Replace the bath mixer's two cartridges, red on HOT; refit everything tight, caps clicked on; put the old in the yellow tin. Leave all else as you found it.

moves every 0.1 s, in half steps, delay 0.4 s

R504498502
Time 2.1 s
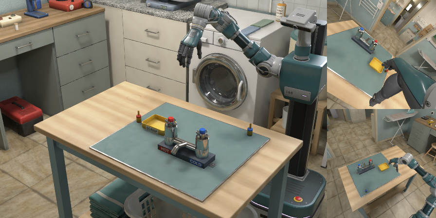C528 R529680713500600500443500418096t515488623i521606624m504606625r487607622l472604602e570660805

hold
Ri501500500r500489501l500498501
R503498499i502500500m501500500r500458494l502476507
Ri502500500m502500500r502437467l506446496
Rm502500500r503450448l507439468
Rl505462455
Rl501489465
Rl500500486
Rr500500495l501500495
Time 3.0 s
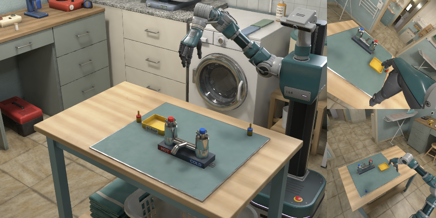C528 R529679713500600500443500418096t515488623i523605624m506606625r489543590l477549597e570660805

R504496502l501501496
R504488502r500501497l500501497e497492501
R504476502e497480501
R504464500e497468501
R504456500e498460499
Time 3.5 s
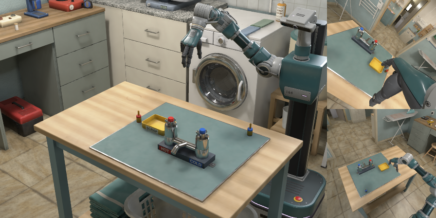C528 R529679713500600500443500418096t515488623i523606624m506606625r490540567l479538561e570660805

R503446499e499454497
R502442501e502450496
R502446501e501454498
R504452502e497458501
R504454502e497458501
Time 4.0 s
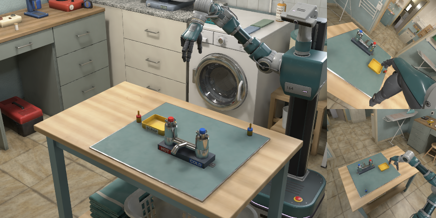C528 R529670713500600500443500418096t515488623i523606624m506606625r490540566l479539560e570651804

R504458502e496458503
R504456500e497458501
R504454500e497458501
R502454501e497458501
R502454501e497456501
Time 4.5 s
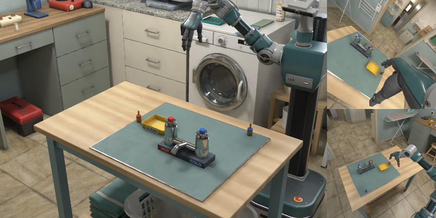C528 R529658713500600500443500418096t515488623i523606624m506606625r490540566l479539560e570640804

R504450502e498454499
R504452500e497456501
R504452500e497456501
R504452500e497456501
R504452502e500454500
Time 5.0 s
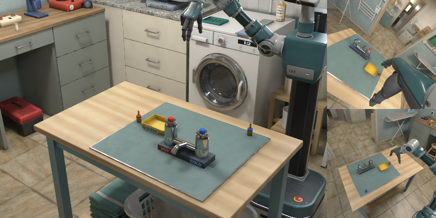C528 R528648713500600500443500418096t515488623i523606624m506606625r490540566l479539560e570631804

R504454502e499458502
R504454502e497458501
R504454500e497458501
R503460499e496460503
R504470500e496466505
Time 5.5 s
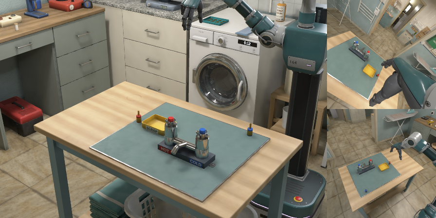C528 R529635713500600500443500418096t515488623i523606624m506606625r490540566l479539560e570616804

R504482502e496480505
hold
hold
hold
R504496500
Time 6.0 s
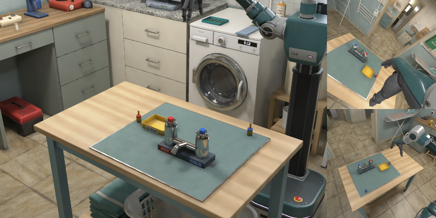C528 R529627713500600500443500418096t515488623i523606624m506606625r490540566l479539560e570607805

hold
Rt500502500i500495501m500498500
R504494500t500507501i500490501m500493500
R504488500t500512501i501486501m500488500
R504486500t500514501i501488500m500488500
R504486502t500511500i500489500m500488500
R504490502t500510500i500489500m500488500
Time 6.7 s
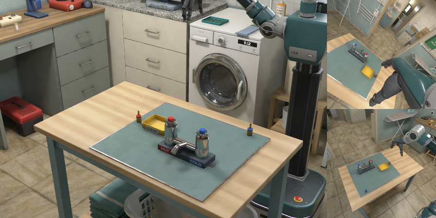C528 R529626713500600500443500418096t515488623i523604625m506606625r490540566l479539560e570607805

Rt500511500i500488500m500488500
Rt500513500i500489500m500488500
Rt500511500i500495500m500488500
Rt500509500i500495500m500495500
Rt500502500m500495500
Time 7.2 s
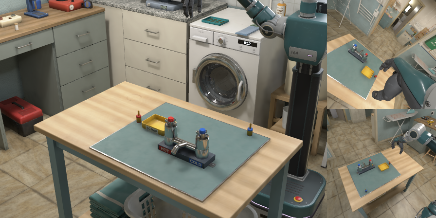C528 R529624713500600500443500418062t515507624i524582626m506586625r490540566l479539560e571606804

Rt500503500
R505496503t500505499i500496499m500496499r500500499
Rt500501500i500499500m500499500
Rt499500500
Rt500499500
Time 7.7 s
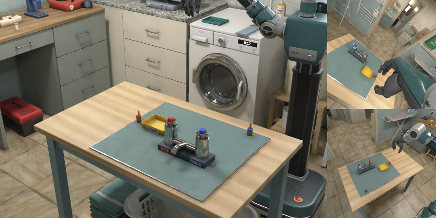C528 R529624713500600500443500418037t515521624i524572626m506574625r490540566l479539560e571606804

R504498500i500501500
hold
B501499501
B507494507
B517486516
B528478526
B538470534
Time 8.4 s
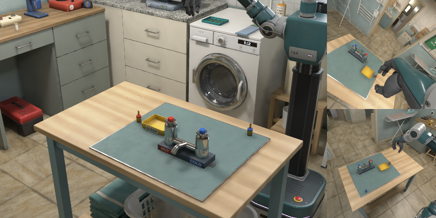C528 R529624713500600500443500418034t515523624i524571625m506571625r490540566l479539559e571606804

B546465541
B552460547
B555459550
B556458551
B555459549
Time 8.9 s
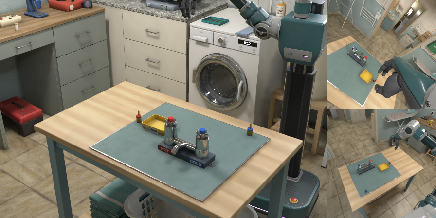C528 R520623698500600500450500414034t515523624i524571625m506571625r490540566l479539559e551606789

B551461546
B545466541
B537471535
B529478526
B518485517
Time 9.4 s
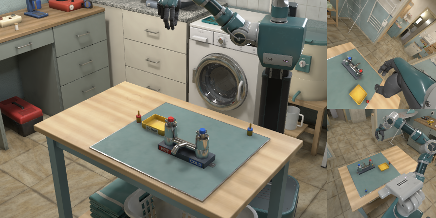C528 R502624660500600500465500406034t515523624i524571625m506571625r490540566l479539559e518606755

B508494507
hold
hold
hold
hold
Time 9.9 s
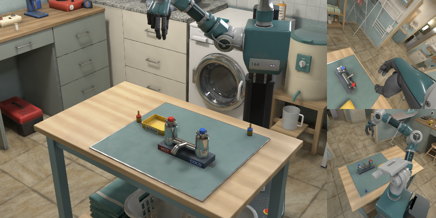C528 R496624637500600500474500403034t515523624i524571625m506571625r490540566l479539559e505606738

hold
hold
hold
hold
hold
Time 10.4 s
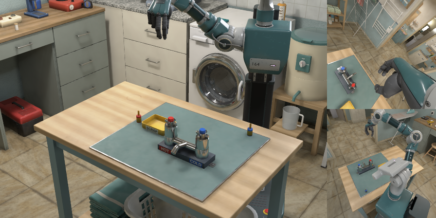C528 R496624638500600500475500403034t515523624i524571625m506571625r490540566l479539559e505606737

R504500502
R501500503
R497498505
R490498513500504500500
R480500519497506501500
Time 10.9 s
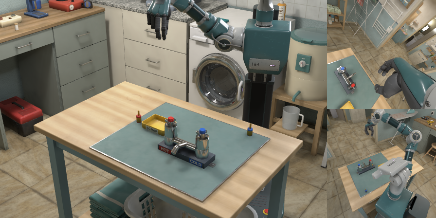C528 R496623637500600500475500403034t515523624i524571625m506571625r490540566l479539559e505606737

R469502530496508500500e492510527
R459504536496508500500e492512536
R453508544496510498500e490514540
R446514550496512498500e487522542
R440520554496514498500e484528548
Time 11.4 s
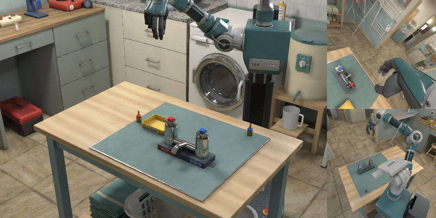C528 R493624640499600499472499404034t515523624i524571625m506571625r490540566l479539559e504607739

R437528559495514496500e483534551
R439536560496514494500e482540553
R441546561496514494500e480548552
R444556558497512492500e479556550
R450566552495510491500e479562545
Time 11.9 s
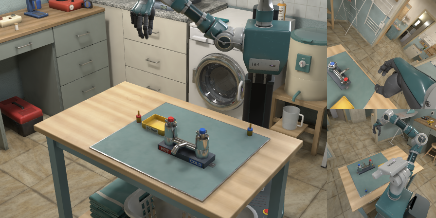C528 R478628653502600495461496408034t515523624i524571625m506571625r490540566l479539559e501613752

R457576544496506489500e479566541
R469582534496504489500e479568532
R478588523499500488500e477576525
R490592511500496491500e477574511
R501592498502492492500e479574503
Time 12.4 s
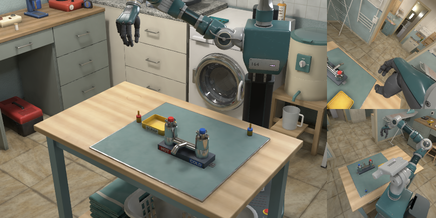C528 R464643666509599491453496412034t515523624i524571625m506571625r490540566l479539559e496626765

R513590486501490494500e478574494
R525586474501486494500e477574483
R537580462500482496500e481562475
R546572453501480498500e481558469
R556564447502478501500e483550461
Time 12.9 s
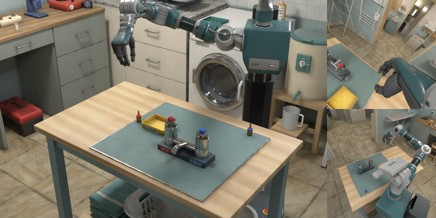C528 R462664668517598490455499411034t515523624i524571625m506571625r490540566l479539559e492641768

R562550443501476503500e483540457
R566544443500476504500
R567534445499476506500
R568528448500476509500e491522449
R567520452499476511500
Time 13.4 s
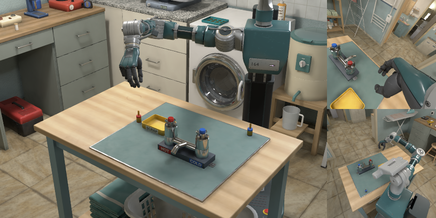C528 R474684655520598495473500404034t515523624i524571625m506571625r490540566l479539559e486658759

R562512456499476511500
R558508461501478512500
R553504467500480513500
R547504471500484513500
R539500478499486511500e498490477
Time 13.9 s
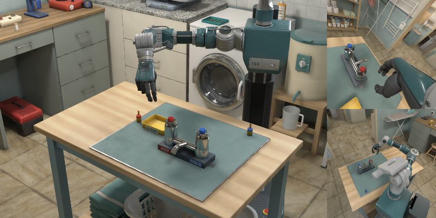C528 R489691642514599498494499400034t515523624i524571625m506571625r490540566l479539559e484664747

R533498482499488511500
R526496488498490508500
R522500490499492506500
R514500493500494504500
R508498497
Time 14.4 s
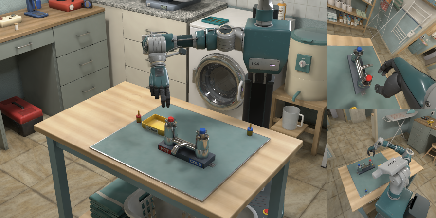C528 R499691635504600500508500400034t515523624i524571625m506571625r490540566l479539559e484666737

hold
hold
R504510502496500500500
R505526503492500498500
R507548503487498499500
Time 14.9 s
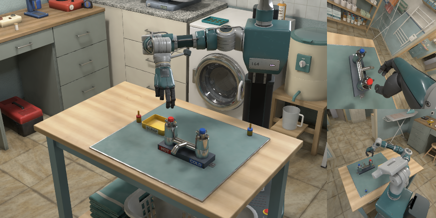C528 R502691633500600500512500401034t515523624i524571625m506571625r490540566l479539559e484666735

R507562503483498499500
R506564501485498500500
R506556501489500499500t500502500i500497500m500498500
R504540500t500504499m500498499
R504530502t501514497i499493498m500493498r500500498l500501498
R502516501t500502500i500498500m500499500r500500501l501500500
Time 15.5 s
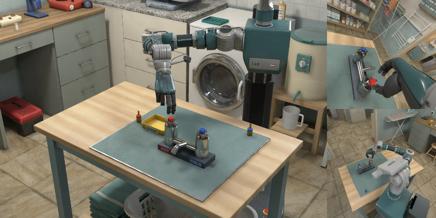C528 R503702633501600491513491401034t515523624i524571625m506571625r490540566l479539559e484667742

Rt501509498i499495499m500495499r500500499l501500499
Rt500495502i500503501m500503501r500500501l500500501
Rt500494501i500499500m500499501
Rt500495501i501498501m500498501
Rm500498501
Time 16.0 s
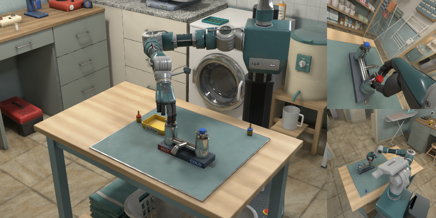C528 R503709633502599488513488402022t515529623i523566624m506566624r490540565l479539558e484667744

Ri500496500m500497501
Ri500494500m500497501
R503502504i500494500m500497501
Ri500500499m500496500
Ri500501499m500496500
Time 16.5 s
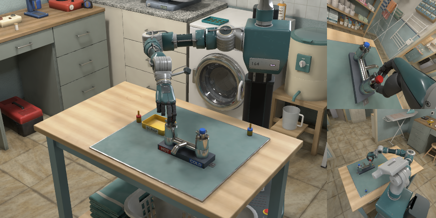C528 R503709633501599487514487402025t515524624i524564626m506564624r490540566l478539559e484668744

Rm500495500
hold
Rm500498500
Rt501518496i498493498m500494497r500500499l501500499
Rt503534488i497485495m499486493r500500497l501500497
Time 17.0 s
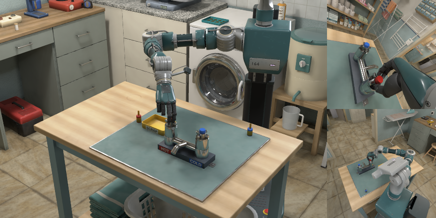C528 R503709633501599487514487402023t515523624i524561625m506559625r490540566l478539559e484667744

Rt505543479i496479490m499480488
Rt505540481r500500497l500500497
Rt506540481i498477490m500478488r500500497l500500498
Rm500479488l500500498
Rt506540480r500500497l501501498
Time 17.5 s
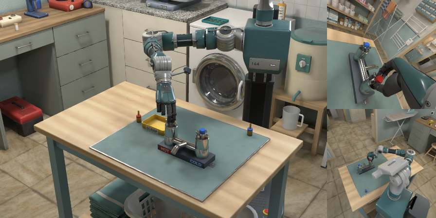C528 R503709633501599487514487402015t515529623i523560625m505558624r490540564l479539557e484668744

Rt505540480i504476489l501501498
Rr500501497l500501498
R501500503t503536483i502478490m499482490l500500498
R504494502t501533486i498481492m499484491l500501498
R504488502t500531487i498482493m498484492r499501498l500501499
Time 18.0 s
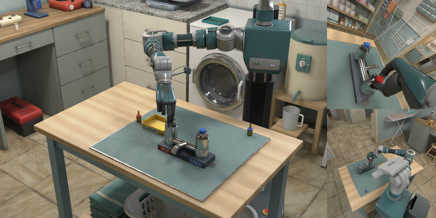C528 R503709633501599488514488402015t515529624i516561625m505557624r491540560l479540554e484668743

R505486503t499530488
R504484502t501528489i498483493r499501499
Rt502525491i498484494m500489494r500502499
Rt503517495i499489496m501493497l500500499
R502500501t503517495
